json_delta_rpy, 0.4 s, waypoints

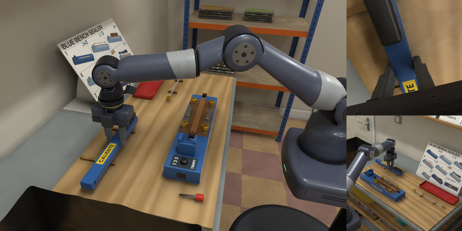R 693 193 912, 0 0 -100, -100 0 0, 32. Base. Camera 381 759 1408, 20 -82 -54, -97 -25 2

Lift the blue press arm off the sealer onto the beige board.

{"arm": {"position": {"x": 0.2, "y": -0.3, "z": -0.1}, "rotation": {"roll": -0.1, "pitch": 0.0, "yaw": 0.0}, "grip": 0.47}, "base": {"forward": 0.1, "left": -0.1, "turn_left": 0.0}}
